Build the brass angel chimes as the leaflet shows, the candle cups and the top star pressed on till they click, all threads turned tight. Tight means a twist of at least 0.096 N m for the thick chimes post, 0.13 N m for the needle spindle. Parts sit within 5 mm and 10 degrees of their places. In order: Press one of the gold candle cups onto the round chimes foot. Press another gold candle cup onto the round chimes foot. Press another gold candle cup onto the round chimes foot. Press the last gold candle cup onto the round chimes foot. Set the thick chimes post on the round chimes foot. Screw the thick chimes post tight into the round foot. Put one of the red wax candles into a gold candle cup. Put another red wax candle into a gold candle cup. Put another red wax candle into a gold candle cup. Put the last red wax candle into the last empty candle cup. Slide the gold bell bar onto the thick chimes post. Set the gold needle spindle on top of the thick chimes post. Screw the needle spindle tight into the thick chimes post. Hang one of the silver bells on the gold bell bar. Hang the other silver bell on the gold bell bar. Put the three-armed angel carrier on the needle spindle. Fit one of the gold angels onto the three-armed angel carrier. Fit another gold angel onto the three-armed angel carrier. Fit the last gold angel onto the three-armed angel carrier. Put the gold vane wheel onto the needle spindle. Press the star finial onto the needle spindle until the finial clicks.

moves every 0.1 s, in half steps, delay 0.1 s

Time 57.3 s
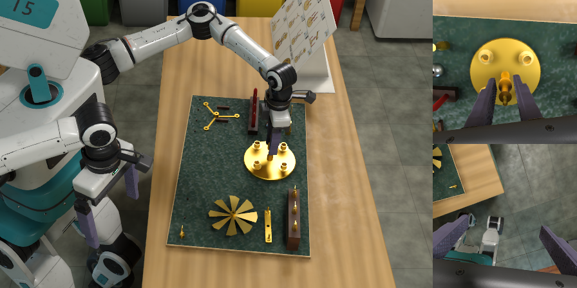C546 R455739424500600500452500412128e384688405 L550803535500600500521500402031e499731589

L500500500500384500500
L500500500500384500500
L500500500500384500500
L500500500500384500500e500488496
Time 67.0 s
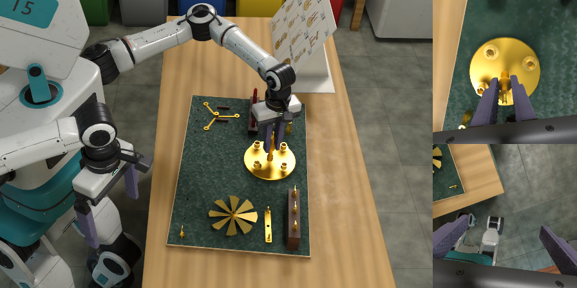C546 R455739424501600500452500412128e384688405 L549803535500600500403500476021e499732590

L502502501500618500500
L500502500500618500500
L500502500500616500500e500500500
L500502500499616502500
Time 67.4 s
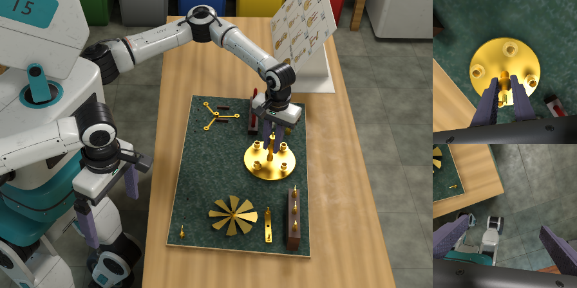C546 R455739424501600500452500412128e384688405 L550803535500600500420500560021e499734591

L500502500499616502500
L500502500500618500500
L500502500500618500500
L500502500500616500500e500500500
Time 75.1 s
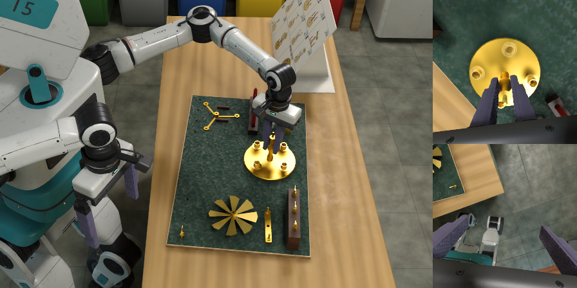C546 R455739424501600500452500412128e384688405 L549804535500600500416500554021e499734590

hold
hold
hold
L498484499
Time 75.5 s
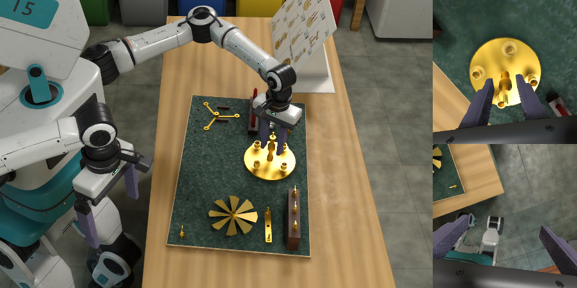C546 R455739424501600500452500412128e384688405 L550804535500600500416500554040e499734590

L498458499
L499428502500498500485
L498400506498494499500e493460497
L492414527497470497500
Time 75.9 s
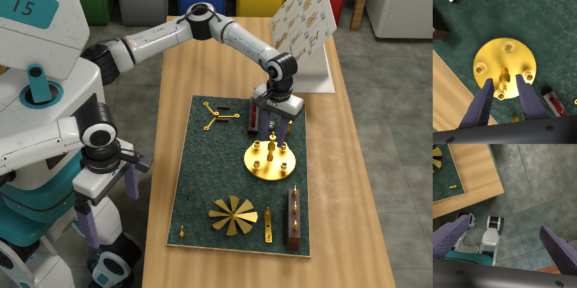C546 R455739424500600500452500412128e384688405 L549793535500600499415500553040e499732590

L479462561495432496500
L471502588491406496500
L469516593486398497500
L470520591485400499500
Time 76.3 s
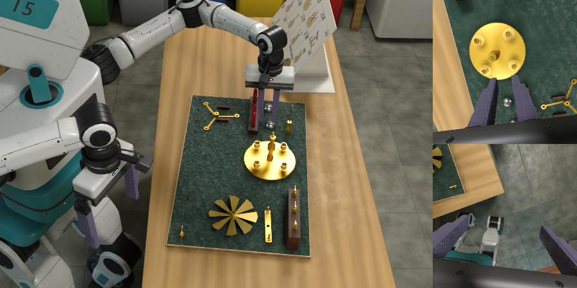C546 R455739424500600500452500412128e384688405 L545785549505600495400505503025e492730602

L469522587484402503500
L475528572488420504500
L485538546492448504500
L492536521497474501500
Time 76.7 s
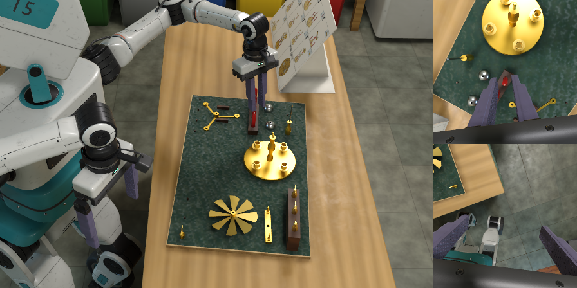C546 R455739424501600500452500412128e384688405 L540791566509599489419501442025e478740619

L497518507
L499504502
hold
hold
L500528500
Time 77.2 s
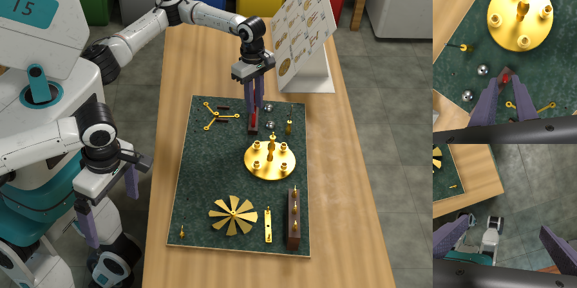C546 R455739424500600500452500412128e384688405 L539794568510599489423500436025e475743622

L499554502
L499558504499500502500
L499544502
L500524500
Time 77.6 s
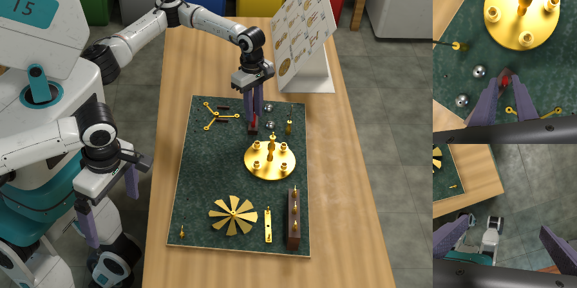C546 R455739424500600500452500412128e384688405 L539804568509599489423500436025e474744623

L500508500
hold
L500500500500500500483
hold
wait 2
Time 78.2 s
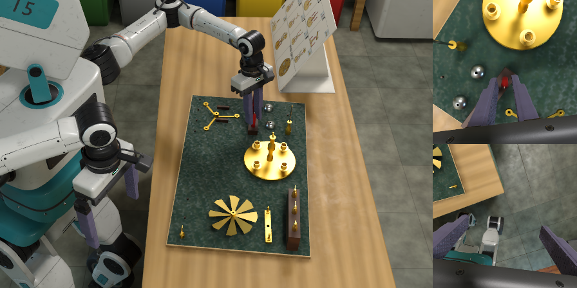C546 R455739424500600500452500412128e384688405 L539806568509599489423500436025e474745623

hold
hold
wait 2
L500474500
L503448497
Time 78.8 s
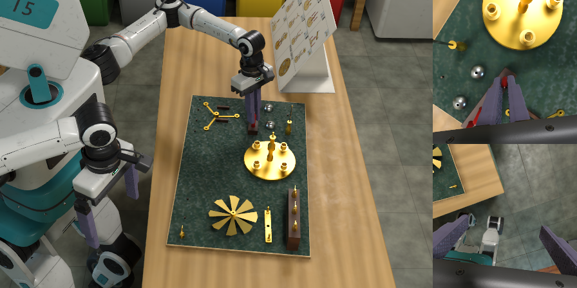C546 R455739424500600500452500412128e384688405 L539806568509599489423500436011e474745623

L521434484500498500500
L542434467500492500500e545460461
L565446447500488500500e558446443
L578458433500484500500
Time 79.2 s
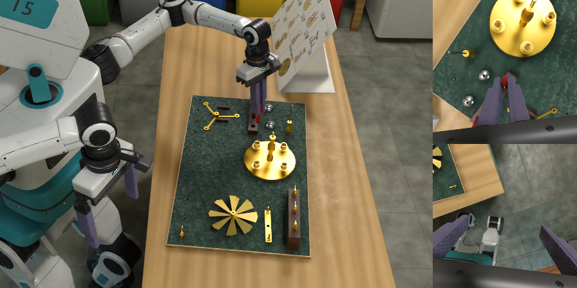C546 R455739424501600500452500412128e384688405 L543794565509599488425499434011e479740618

L573464419500482500500
L557466406501482498500
L533468395501482498500
L513476392500482500500
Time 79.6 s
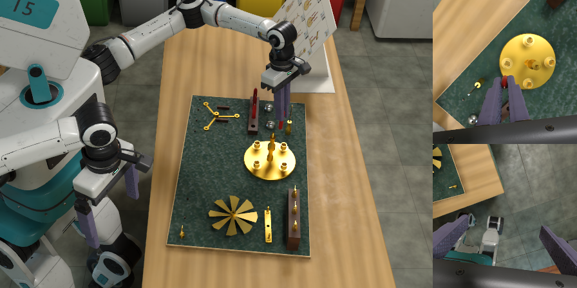C546 R455739424500600500452500412128e384688405 L558785547510599490433499425011e493730600

L502510403500486500500
L499546423499488497500
L500560455
L498554482498498499500e506512496
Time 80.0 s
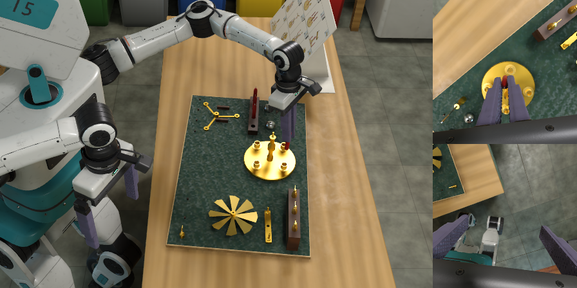C546 R455739424501600500452500412128e384688405 L559787526511599492443499418011e500727585

L499530497
L500510500
hold
hold
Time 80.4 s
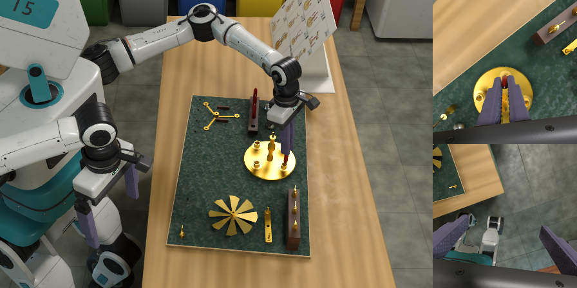C546 R455739424501600500452500412128e384688405 L559794524511599491443499418011e500729585

L497508501
L496516500
L497520501
L500518500
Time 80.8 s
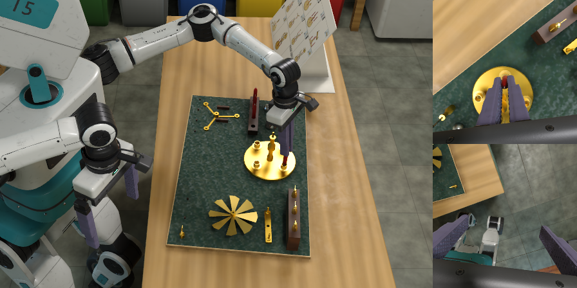C546 R455739424500600500452500412128e384688405 L559796524511599491443499418011e500730586

L500520500
L500522500
L500514500
hold
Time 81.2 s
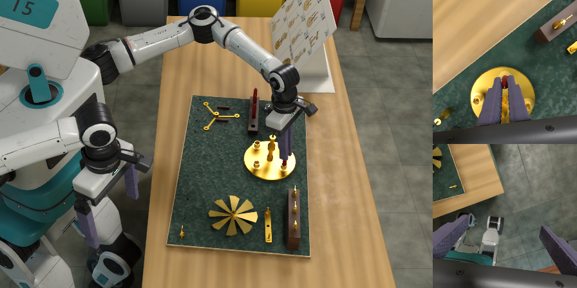C546 R455739424501600500452500412128e384688405 L559800524511599491443499418011e500731586

hold
L500502500
L501500498500500500512
hold
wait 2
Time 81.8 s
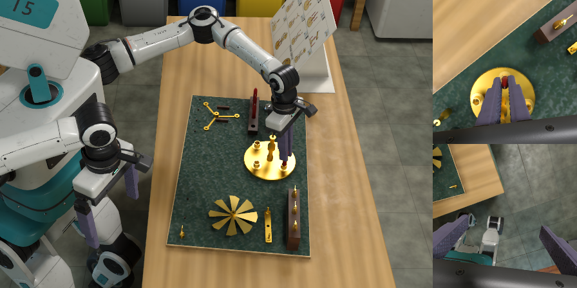C546 R455739424500600500452500412128e384688405 L559800524512599491443499418023e501731586

L500494500
L500474500
L499448502
L494422515500494500503
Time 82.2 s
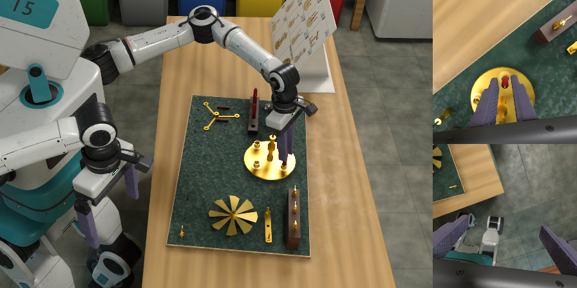C546 R455739424500600500452500412128e384688405 L559798524512599491443499418023e500731586

L487410534501486498500
L477430566501472498500
L466462596501462496500
L461490609501456496500e450510588
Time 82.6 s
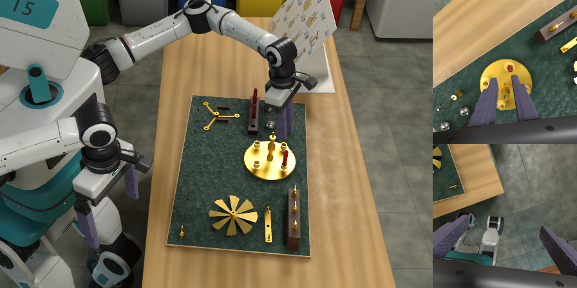C546 R455739424500600500452500412128e384688405 L557783529514599492450500414025e497726592

L460506611501454496500
L461524609500456496500
L462540606500458494500
L465548600500458494500
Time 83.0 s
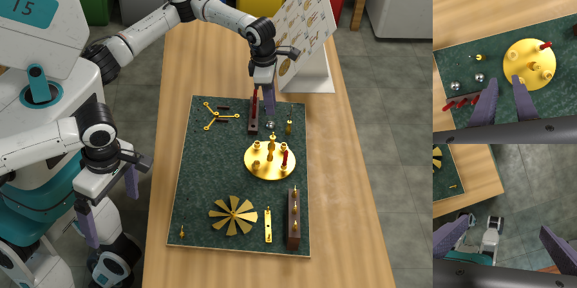C546 R455739424500600500452501412128e384688405 L548782556520598498484501401026e485732611

L468550591500462496500
L474542569499472497500
L482530549501480498500
L491516524
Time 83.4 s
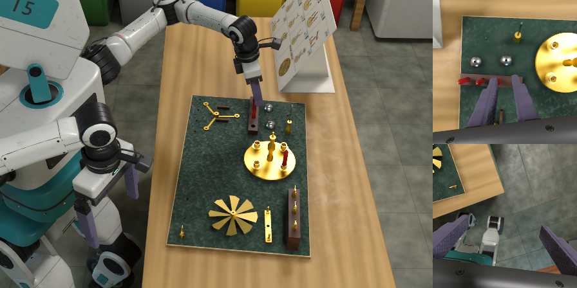C546 R455739424500600500452501412128e384688405 L542791574524597502510500400026e472744624

L497506507
L500500500500500500500
hold
L500504500
L500528500
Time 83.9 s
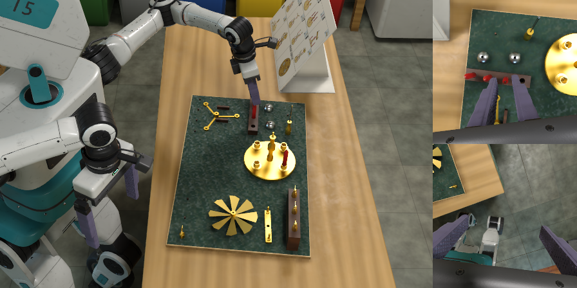C546 R455739424500600500452500412128e384688405 L540794578524597504516500401026e470746625

L498552499
L498554499
L500544500
L500526500
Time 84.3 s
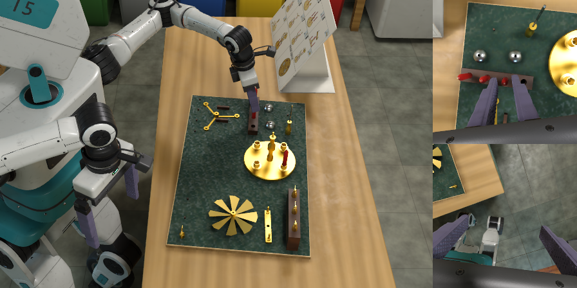C546 R455739424500600500452500412128e384688405 L540803578524597504516500401026e469747626

hold
hold
L500498500500500500482
hold
hold
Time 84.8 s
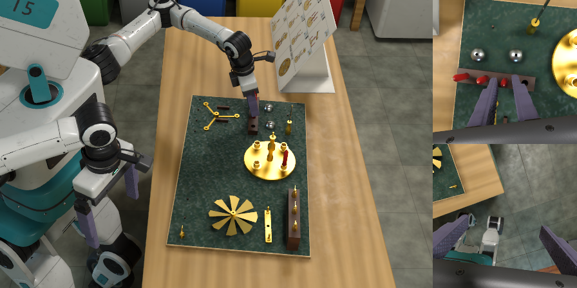C546 R455739424501600500452500412128e384688405 L540806578524597504516500401026e469748626

hold
hold
hold
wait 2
L500476500
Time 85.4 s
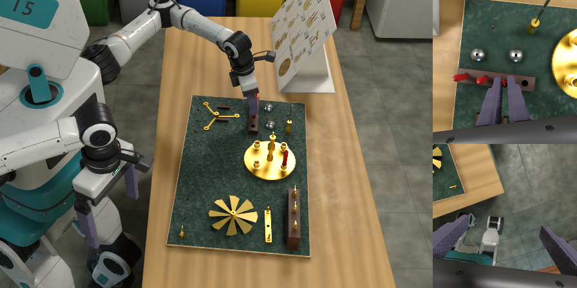C546 R455739424500600500452500412128e384688405 L540806578524597504516500401011e469748626

L504450495
L516442474500506500500
L533450446500512500500
L549470420502516501500e565444447
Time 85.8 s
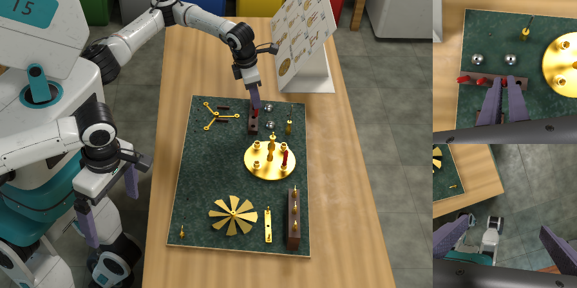C546 R455739424501600500452500412128e384688405 L542796574524597503513500401011e471745625

L559488405500520500500e570438434
L561496401500520500500e565450428
L557500406500520500500e560464426
L546502423499516497500e544476440
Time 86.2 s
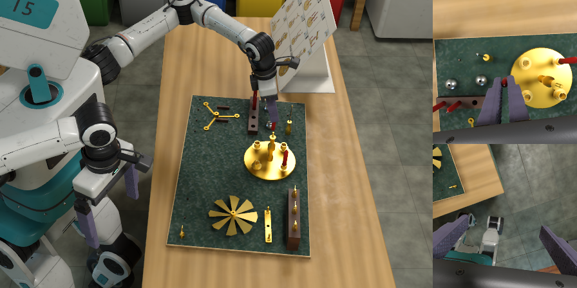C546 R455739424501600500452500412128e384688405 L554793554524597501499501400011e486733611

L533500446499512497500
L517500472
L505500491498502499500
hold
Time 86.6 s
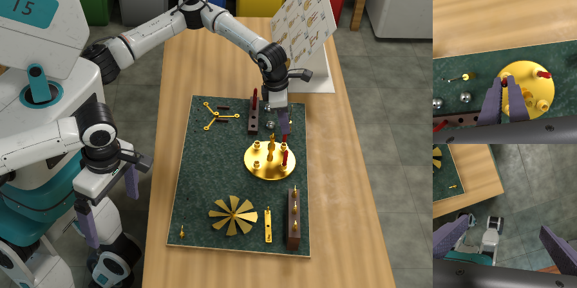C546 R455739424501600500452500412128e384688405 L560793544524597499492501400011e493729600

hold
L500510500
L500520500
L500522500
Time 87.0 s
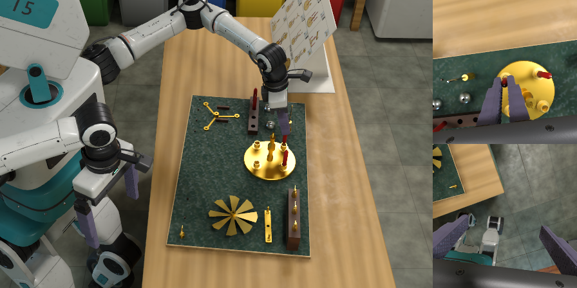C546 R455739424501600500452500412128e384688405 L560794544524597498492500400011e493730601

L500518500
L500520500
L499522502
L500514500
